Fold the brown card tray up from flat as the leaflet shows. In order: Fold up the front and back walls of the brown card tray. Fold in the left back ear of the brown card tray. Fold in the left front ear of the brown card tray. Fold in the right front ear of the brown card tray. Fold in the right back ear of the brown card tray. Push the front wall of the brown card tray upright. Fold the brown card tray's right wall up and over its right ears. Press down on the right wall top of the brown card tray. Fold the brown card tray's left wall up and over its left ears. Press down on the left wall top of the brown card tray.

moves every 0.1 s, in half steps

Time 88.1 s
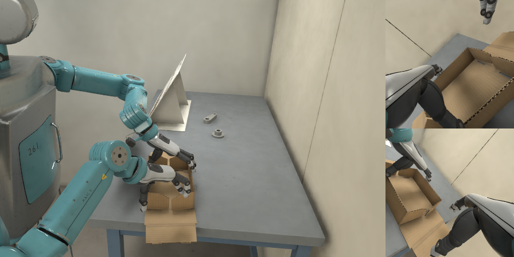C524 R488627418512598515589483542092t515494624i521600626m504603625e428612343 L487639471502600499400502497096t515536606i521370606m503372610e446592542

R519516452519506513500t500516501i500491500m500488500
R517520453519506513500t500514500i501493499m500488500
R514524454517506512500t500514500i501492499m500488500
R512530453516506510500t500514500i500489500m500488500
R509540450516506510500t500513500i500488500m500488500
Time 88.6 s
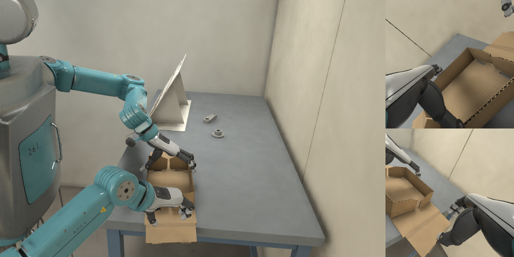C524 R491633406503595531593486535052t515517624i521584626m504583625e419612335 L487639470502600499400502497096t514536606i521370606m503372610e446592542

R507550450514504509500t500510500i500488500m500488500
R505554455513504511500t500508500i500488500m500488500
R504552465514504509500t500508500i500488500m500488500
R503546480517504506500t500509500i500487500m500488500
R503540491520502505500t500501500i500495500m500497500
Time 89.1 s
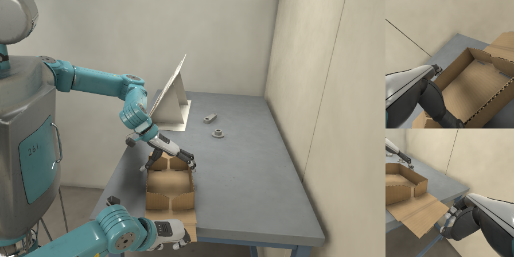C524 R492645398497590544595489530019t515530624i521564626m504564625e410613331 L487639470502600499400502497096t514536606i521370606m503372610e446592542

R503536497522500504500t501508498i500494498m500497499
R502534501523500502500t500501500i500497500m500498500
R500530500523500502500t500502500i500496500m500495500
R501526504523500502500t500501501
R500526513527500503500t501510497i500494498m500497499
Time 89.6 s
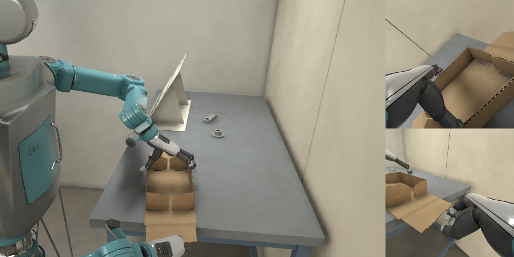C524 R492652399495579562595484527011t515534624i521559625m504560625e406618333 L487639470502600499400502497096t515536606i521370606m503372610e446592542

R499528521528500504500t500501500i500499500m500499500
R501516522521500501500t500505498i500497499m500498499
R500500519t501511496i499493497m500495498
R500484511t500499500i500501500m501500500
R501476504t500502500i500499500m500499500e505484487
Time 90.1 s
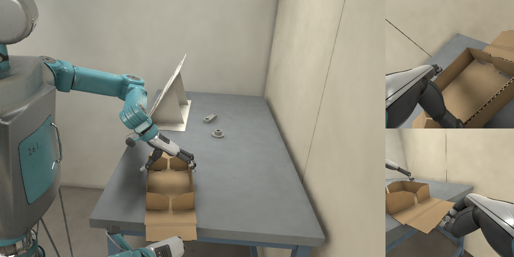C524 R491652403494571570595482525000t516541622i521555623m504557624e405622336 L487639470502600500400502497096t515536606i521370606m503372610e446592542

R501468503t501507498i500495499m500498500
R501468503t501508497i500495498
R502480501t499492503i500505502m500503502
Rt499491503m500504502
Ri500505502m500503501
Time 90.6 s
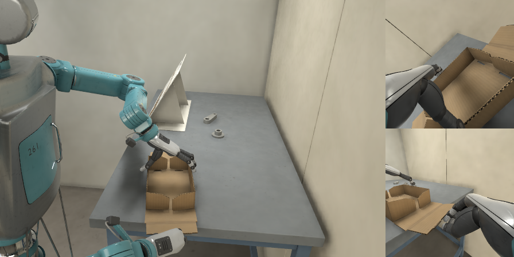C524 R491647404494571570595482526006t515536624i521557625m504559625e406619334 L487639470502600500400502497096t515536606i521369606m503371610e446592542

Ri500504501
hold
R501494503i501503501
R502482507504500501500 Li501502501
R502468511
R500462517500500500500
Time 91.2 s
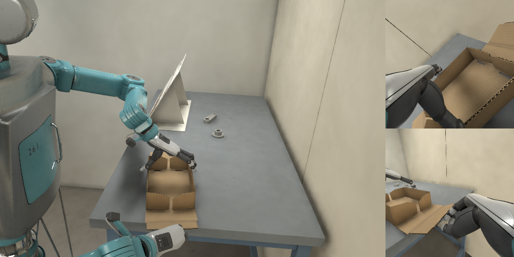C524 R492643405494570572595482525009t515535624i521559626m504559625e407618333 L487639470502600500400502497096t515536606i521369606m503371610e446592542

R500460523494500500500i500502500
R498458529492500499500
R499460533489500500500
R498462535487500500500
R496468535487494493500t500497500i500505500m500504500
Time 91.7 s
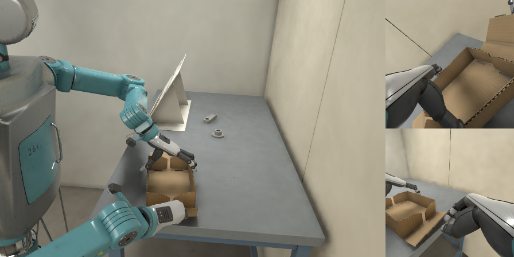C524 R491633412494575566595484526009t515535624i521559625m504559625e412615333 L488639471501600500400501497096t515537606i521368605m503370609e446592542

R496474530492486482500i500506500
R495480526494480475500t500495500i500508500m500505500 Lt500496503i501504503m501505502
R496482524497478473500i500507501
R496486524494478475500t500495500i500508501m500504500 Li500501501m501502501
R498488525494478475500
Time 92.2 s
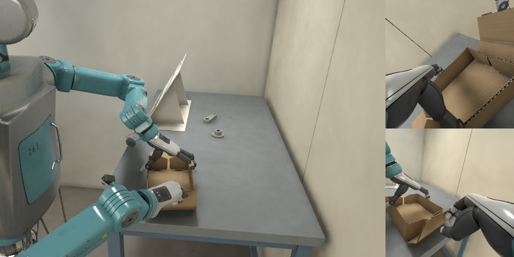C524 R490627418500580560585468542022t515529624i521568625m504565625e415615335 L488639470502600499400502496096t515536606i522370606m504372610e446592542

R498492523495476473500t500495500i501507500m500504500
R499498521497476473500m500503500
R499500521497478473500t500495500i501506500m500505500
R499500521494478475500m500503500
R500502523494478475500t501496500i500505500m500504500 L503510499501498498500t501498502m500501501
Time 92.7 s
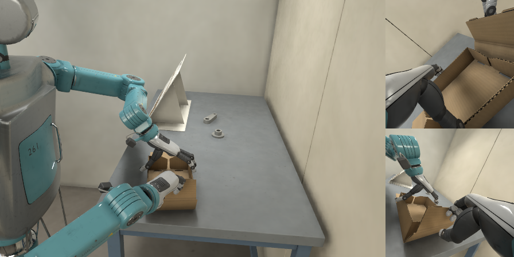C524 R489626424508582557564452560036t515523624i522575625m504571625e417616337 L487639470502600500400502496096t515536606i521370606m504372610e446593542

R501504522494478475500i500503500m500503500 L504506499501496504500t501500500i501500500m500501500
R501504520495478473500t500496500i500504500m500504500 L506504500501494509500t500500499i500501500m500500499
R501504522495478473500m500503500 L506500500500494511500i499500500e507490492
R503506522495478473500t500495500i500504500m500504500 L504496499499494508500i499500500
R503506522494478475500m500503500 Lt500500501
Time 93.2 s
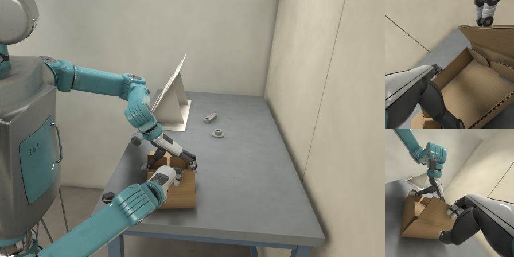C524 R490627429517581556538442573046t515518624i521580625m504576625e420619342 L488639470494600499401494492096t514537605i521369606m504371609e448591540

R503504516497482480500 L502498501499498502500
R501502509i500501500 Li501501501
R501502503499498497500i500500499 Lt500499501
Ri500499500
hold
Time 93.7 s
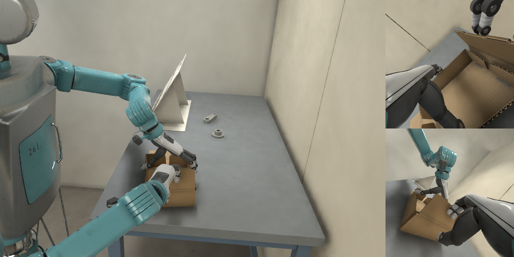C524 R490627432520581556526441576049t515515624i521581625m504578625e422620345 L488639471493600499401493491096t514537606i522370606m504371609e448591540

R500500500i500499501 Lt501500500
hold
R498500499i500499500
hold
hold
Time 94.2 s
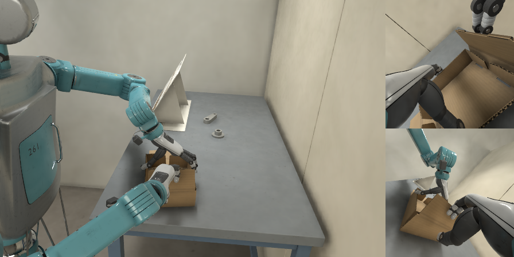C524 R490627431520581556526441576048t515515624i521578625m504578625e421620344 L488639471493600499401493491096t514537606i522370606m504371609e448591540

hold
L498506499501502492500t501497502i499502502
L496510499501502485500t501495504i499504503
L496510499501504485500
R501500503 L497514501502502488500t500495504i501502501
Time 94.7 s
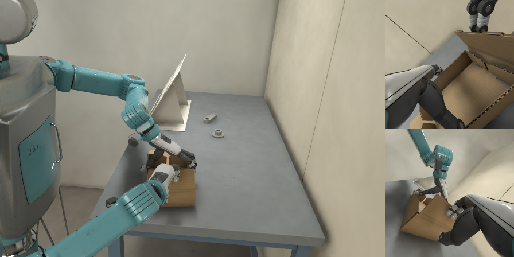C524 R490627431520581556526441576048t515515624i521578625m504578625e421620344 L488639470500600499400500493096t515536606i520372608m504371609e447592541

R503500514500496500500 L497512501501502490500
R508502526500492500500t500499500m500501500 Lt499495504i501500500
R509510533503488499500i501502501
R511520536504484499500
R506524538504482499500
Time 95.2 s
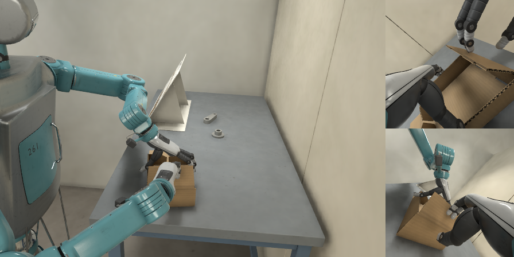C524 R491629439514579559518439577049t515514624i522579626m504579625e426621351 L487639470502600500400502493096t515536607i521371607m504371609e447592541

R500522540501480498500t500501500i500499500
R499518538489480500500m500499500
R501514532475482504500i500499500 Lt499497502
R503510522469486504500t500501500m500498500 L503510503501500498500t500499501i500501500
R501508515467488503500 L503510503502498501500t500501500i500501500
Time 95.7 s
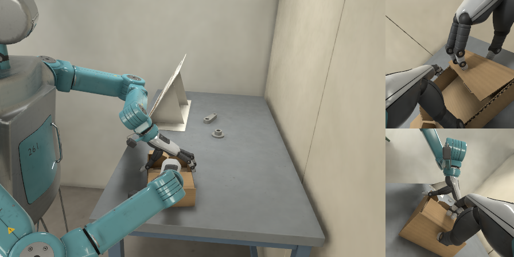C524 R491633446504588548506452588047t515515624i521577626m504578625e435618359 L487639470501600500400501493096t515536606i521371607m504371609e447592541

R500506511468490501500i500501499 L504508501501498503500i500500501
R501508509468490501500 L504506501501498503500i500500501
R502510507470492502500 L503504503499498504500t498499500
R502510507472492501500t500501500 L504502501498498506500t499499500
R502510507475490499500i500500501m501501501 L504500501500498506500t498499500i500501500
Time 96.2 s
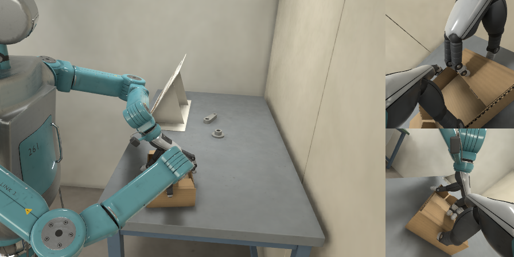C524 R491635447500597525500475597046t515516624i521578625m504577625e443609364 L488639470496600499400496492096t514537606i521370607m504371609e447592540

R500512506477490500500t500502500i500498501m501499501 L504498501500498506500t501500500
R501518504478494501500t500506499i500496500m500498500
R500524500481498500500t501515498i499491499m500495499
R499526496487500500500t501509499i500495499m500498499 Li500499500m500499500
R501528492492500499500t500505500m500497500
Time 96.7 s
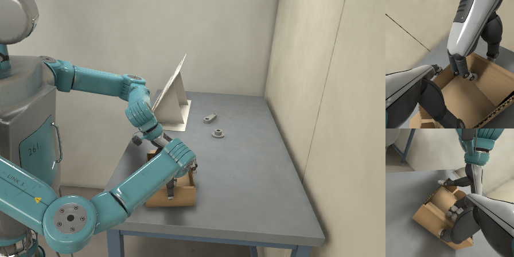C524 R491640446500600508495492600035t516524623i521572625m504574624e447605369 L488639470493600499401493491096t515537606i521370607m504371609e448592540

R502530488500500500500t500503500i500497500m500496500e495506490
R503528486506500500500i500497500 L500500500
R503524484t500503500m500497500
R502518488t500503500i500497500m500497500
R501510490504496499500t500504500
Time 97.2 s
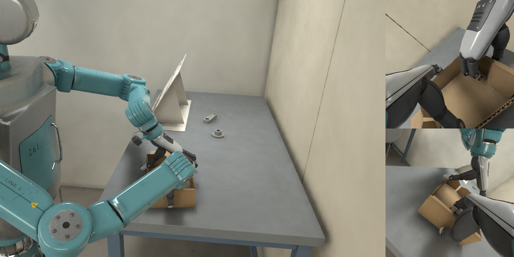C524 R491645443500599510495490599027t516527624i521569625m504570625e445608366 L488639470493600499401493491096t515537606i521370607m504370609e448592540

R501506490510494501500t500505499i500496499m500497500
R501502492516496502500t500506499i500495499m500496500 Li499501501
R502500494521498501500t500506499i500494499m500495499
R502500494525500501500t500506499i500494499
R502500494527500503500t500508498i499493499m500495499 Li500502500
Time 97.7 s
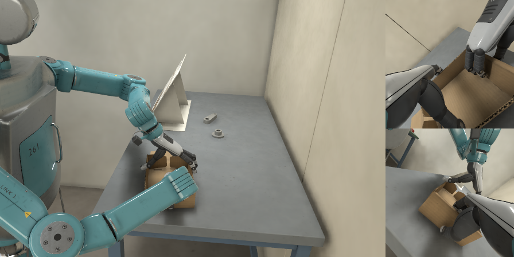C524 R492646442498596528492472596022t516531623i521567625m504568625e442612364 L488639470493600499401493491096t515537606i521370607m504370609e448592540

R501500496518500502500t500509498i499492499m500495499
Rt500510497i499491498m500494498
Rt501512497i500490497m500493498
R499500502498500499500t501513497i500489497m500493498
R499500504485500499500t501514496m500493498
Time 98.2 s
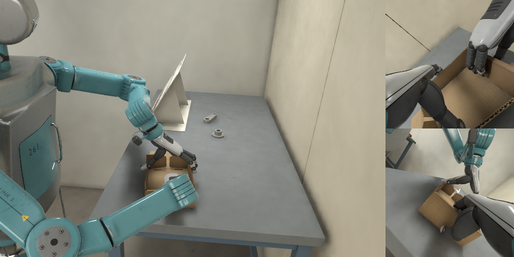C524 R492645442498595531492469595020t515531624i521566625m504567625e440614364 L488639470493600499401493491096t515537606i521371607m504370609e448592540

R498502506471500498500t501515495m500493497 Li500500501
R499504508465500498500t502517494i499487496m500492497
R500504506467500497500t502519494
R499506502477500498500 Lt500499499
Rt502522492
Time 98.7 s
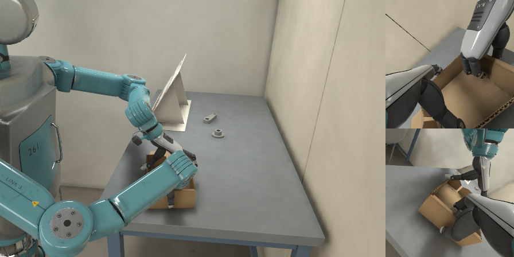C524 R491645443500600508492492599020t515529624i520564624m504564624e445607367 L488639470493600499401493491096t516536605i521370607m504370609e448592540

Rt502524492i500488497
hold
Rt502525491i500486496m501492498
Rt503526490 L502502501501502498500t500500501
Rt503527489i499485495 L500506500501502492500t500494505i500505503m501503501
L498508499502502488500t500487510i500510506m501506503
Rt503529488i499484494m500491497 L496510501502502488500t500485510i500510505
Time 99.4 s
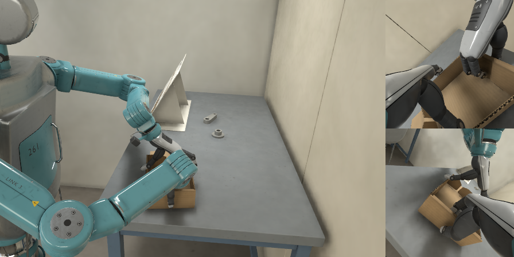C524 R491645443500600508492492599019t516530624i521564625m504565624e446607367 L488639470497600500400497492096t515536606i521373609m504373610e447592540

R500506494506500502500 L497512501501502490500t500489508i500504503m500502501
R499502485518502502500t503531487i500483494 Lt500494504i500501500m500499499
R499500480529504502500 L498514499t500497503i500498499m500498499
R500500481535502504500t503531486i499481493m501489496
R502498488529500502500t503528487i498480492
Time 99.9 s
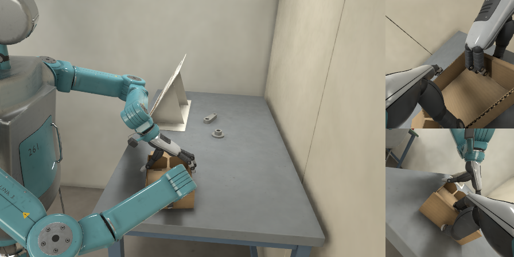C524 R491645441499597523493477597015t516534623i522564625m504565625e441612363 L488639470499600500400499493096t515536607i521372608m504373610e447592540

R502496494516500502500 Lt500497502i499502501
R503494499t503525489i500480493m500488496
R501494503i500485494 Li500503502
Ri500484494
Rt504525489i499483494m500491497
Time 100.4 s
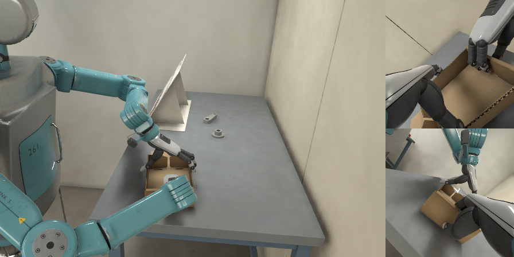C524 R491645440498595532494468594004t515539622i521558624m504559624e439614362 L488639470500600500400500493096t515536607i521371608m504372610e447592541

Ri499483493
hold
hold
R501500504485500499500 L501508503499500502500t501497502i500502501
R500502506471500498500 L503506503500498506500t500499501i500501501
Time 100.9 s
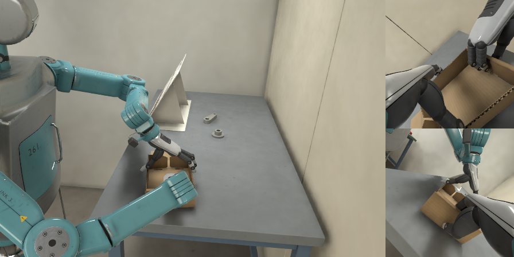C524 R491645440498597526493474596004t515539622i518557624m504558624e440613362 L488639470498600500400498493096t515536606i521371607m504372610e447592541

R499504508465500498500 L503504503499496508500t500501500i500499500m500499500e503490497
R500506506467502497500 L504500501499496508500t500501499i499500500m500499499
R499506502479502499500t504527487i502484493 L503498499i500501500
R500506500492500499500t503521491i501488495m501494497 L501498498499500502500i500501500
Rt501507498i500496499m500498500
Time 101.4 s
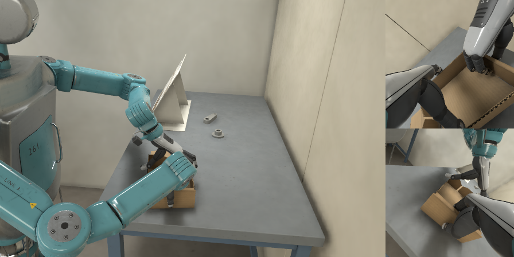C524 R491645441500600508493492599004t515538623i520556624m504557624e445607366 L488639470493600499401493491096t515537606i520371607m504371609e448591540

Rt499500500i498501500m500501500
Rt500499500i499502500m500502500
Rt500499500i499502500m500502500 L502500501
Rt500498499i499502500m500502500
Rt500493500i500506500m500506500
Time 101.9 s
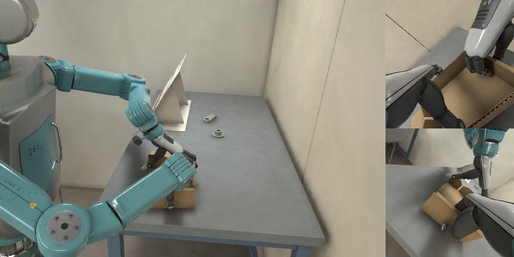C524 R491646441500600507493493599010t515535623i518560624m504561624e445608366 L488639470493600499401493491096t515537606i520371607m504371609e448591540

Rt500488501i501512501m500510501 Lm500499499
Ri502510501 Li501499500
Ri502504501 Lt500499501m500499500
Ri502500500
hold
Ri501500500
hold
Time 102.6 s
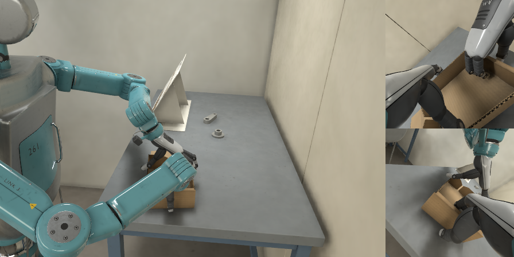C524 R491646441500600507493493599031t514524624i521570625m504570625e444608366 L488639470493600499401493491096t515536606i521370607m504370608e448591540

hold
hold
R496466499t501498500i500502500m500502500e508480490
R493432495500502500500
R496420492
R500434489
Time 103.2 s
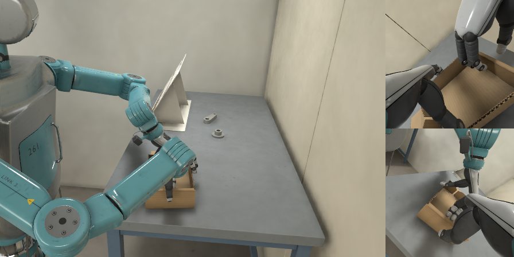C524 R490633440500600508494493600035t515522624i521572625m504572625e446603363 L488639470493600499401493491096t515536606i521370607m504370608e448591540

R502460482
R501488475
R500508481
R501518492
R501520498
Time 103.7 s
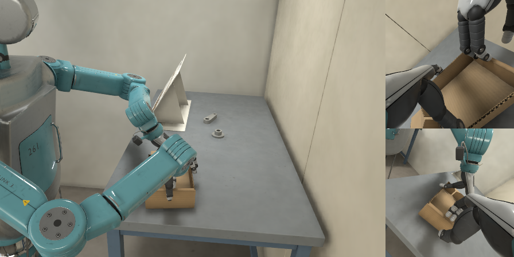C524 R491631436500600508494492599035t515522624i521572625m504571624e446601360 L488639470493600499401493491096t515536606i521370607m504370608e448591540

R501524498
R501524498
R501520498
R501498498495500502500m500503503
R501480496m500504504
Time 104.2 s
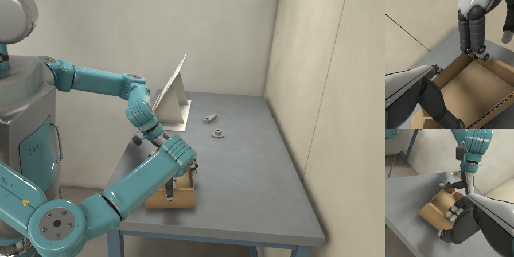C524 R491631436500600508494492600035t515522624i521572625m504571625e446602360 L488639470493600499401493491096t515536606i521370607m504370608e448591540

R500478500m500504503
Rm500501500
Rm500499499
R500500500
hold
R501498504500508500500t500504500i500496500m500494499 L499492504501500498500
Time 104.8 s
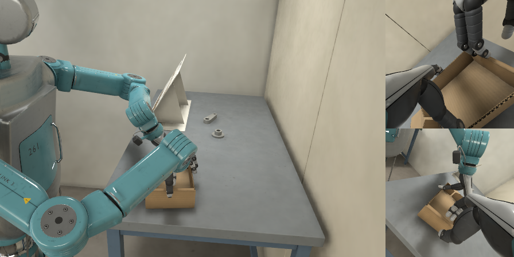C524 R491629436500600507495493600035t515522624i521572625m504572626e446600361 L488639471493600499401493491096t515536606i521370607m504370608e448591540

R499496515500522500500 L500478511502500494500
R499496521502532501500i500496500m500495500 L500466511501500492500
R498496523503536499500t500503500i500496500m500497500 L500458506501500490500
R500496523503536499500t500503500 L496462518501500492500t500495505i500506505m500506505
R500496523501536498500 L491472548t500488509i500512509m500511509
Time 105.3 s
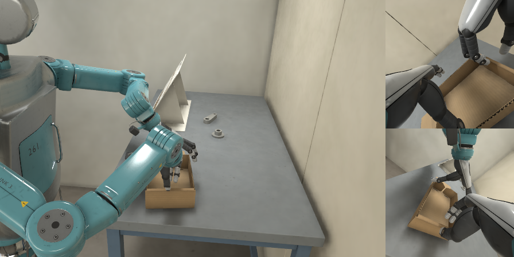C524 R491628441502600508524492597023t515527624i521566625m504566625e445601359 L488630474500600500400500491096t515534609i521374610m504373611e447587543

R498496525500536500500t500505499i500497499m500498499 L488482570500502500500t500488510i500513510m500512510
R498496525500536500500t499500500i500499500m500499500 L486488576500504500500t500491507i500512509m500512509
R498496523502538501500t500503500i500498500m500499500e504500506 L485492573500504500500t500495504i500511508m500513508e450482567
R498496523502538501500t501510498i500494499m500497500 L487494572499504502500t500496502i500513507m500513506
R497500531501528498500t500501500i500499500m500500501 L489496573t500496501i500515505m500513503
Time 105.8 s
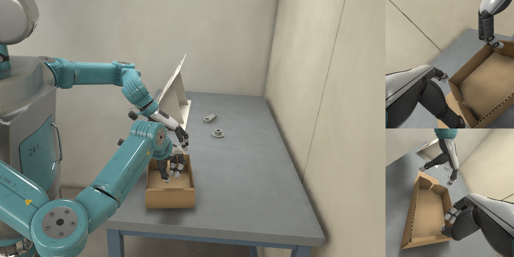C524 R490627448505600507554492584012t516534623i521561624m504563625e446602361 L485627494500600500400500494096t515520619i521393624m504394625e435584560

R497508545501514498500t499496501i500503501 L488496570500502500500t500495502i500514502m500512501
R494520551 L488498568500504500500t500492504i500510500m500512500
R495526549t500497501m500501500 L492500565t500491504i500510500m500512500
R495530543 L494502564500504500500t500489503i500512500m500512500
R495536537 L492504563t500489502i500513500m500512500
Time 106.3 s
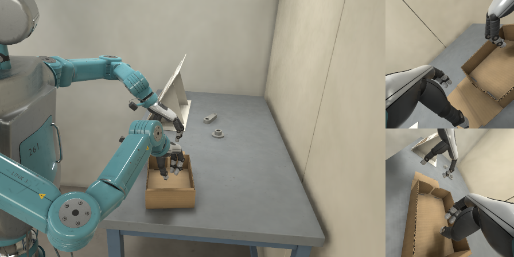C524 R489633460505600507557491582021t515529625i521565626m504565626e448605370 L482627511500600500400500497078t515507624i521414625m504413625e420581573

R497544533 L490514562502502501500t500490501i500512500m500512500
R498550529 L494526559502502501500t500488500i500512500m500512500
R498554523 L494538557500504500500t500489500i500512500m500512500
R500554513 L494548557t500490500i500512500m500512500
R498546506 L495554556500502500500t500489500i500512500m500512500
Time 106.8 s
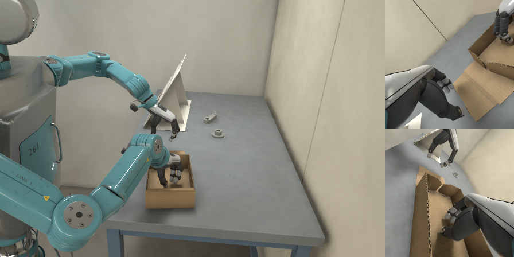C524 R489646465505600507557491582021t515529625i521565626m504565626e446611376 L480636527500600500400500500042t515490625i521434625m505433625e406580579

R499536502 L496560554500502500500t500489500i500505500m500510500
R500526500 L498548542500502500500t500489500i500506500m500505500
L500526523500502500500t500488500m500503500
R501526498 L504508506t500487500i500503500
Lt500490500
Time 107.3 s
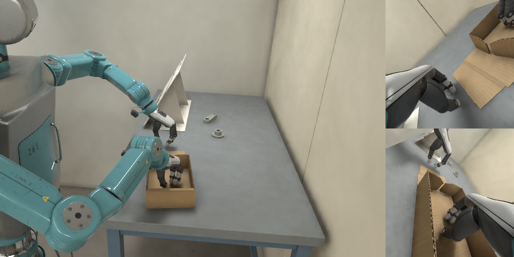C524 R489646466506600507556491582021t514529624i521565626m504565626e445612377 L480644534500600500400500501016t515472625i521441626m505441625e401580580

Lt501492498i500505498m500503499
Lt500497500i500500499m499500500
Lt500497499i500501499m500501499
L504500499t501490497i499505499m500503499
Lt500499500i500498501m500499500
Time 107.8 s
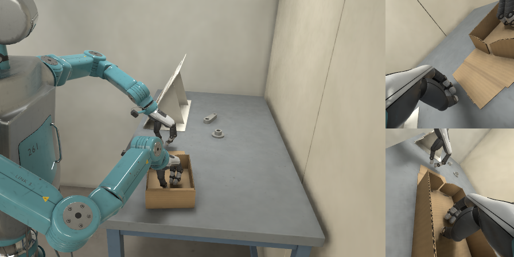C524 R489646466505600507556491582021t515529624i521565626m504565626e445612377 L480644533500600500400500501003t516462623i521446624m504443624e401580580

Rt502500501 Lt500498500i500499500m499500500
L504502501t499504502i500496501m500498501
Li500498501
hold
L503504499
L504514495
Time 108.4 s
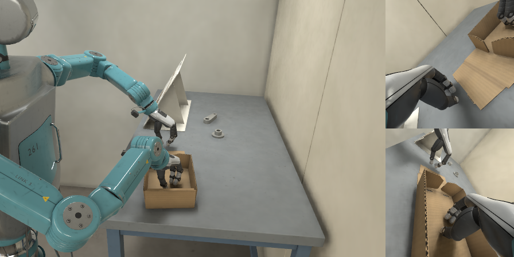C524 R489646466506600507556491582021t515529625i521565626m504565626e445612377 L480644533500600500400500501010t515466625i521441626m504441625e401580580

Rt502500500 L503526491
L504526489
L503516491
L505508487
L504508482t501499500
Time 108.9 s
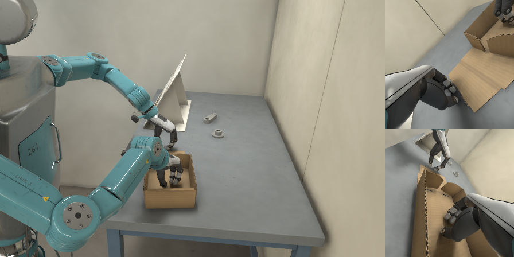C524 R489646466506600507556491582021t515529624i521565626m504565626e445612377 L481648531500600500400500501010t513466624i521441626m504441625e404582579

L503506486
Lt503499500
hold
hold
Rt503501501 L501506498483502500500
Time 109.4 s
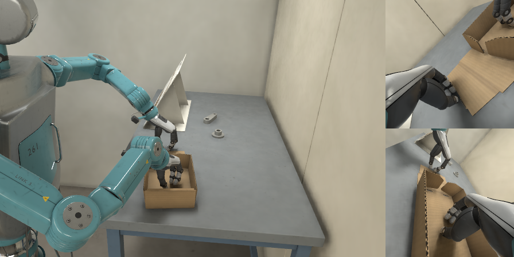C524 R489646466506600507556491582021t515529624i521565626m504565626e445612377 L481648529500600500400500501009t515465624i520441625m504441625e405583579

L499506502468502499500t502500500
L499506504461502497500i501499500
L499506502459500496500
L498506499458500498500t499500500i502499500m500498501
L499504497460502499500
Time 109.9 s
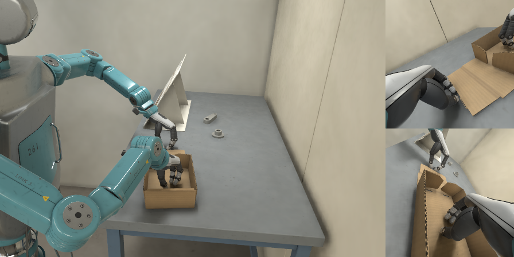C524 R489646466506600507556491582021t515528625i521565626m504565626e445612377 L481647530503594467400504501008t516465624i521441625m504442624e397579582

L499500496465502498500
L500498494469500497500m500497502
L501498492479500499500
hold
Lm500501500
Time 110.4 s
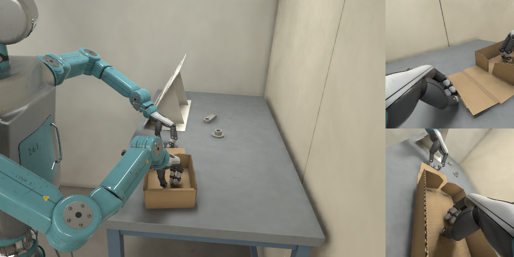C524 R489646466506600507556491582021t515528625i521565626m504565626e445612377 L481646531505587451400505499009t515465624i521441625m504440626e394578582

hold
Lm500501499
Rt503502500 L500494487i501499501
L502482484
L503472480
Rt504502500 L503468473
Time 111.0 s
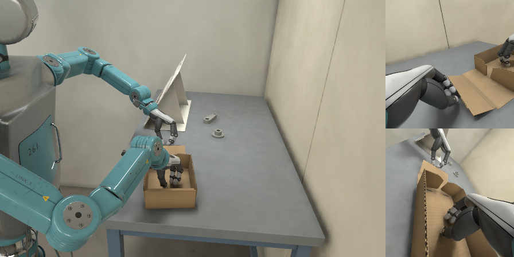C524 R489646466506600507556491582021t515529625i521565626m504565626e445612377 L481641529505587451400505499009t515465624i521442625m504441625e393578582

L503474473
L502482477
L502492484
hold
Rt503501500 L501512498506502502500i500498500
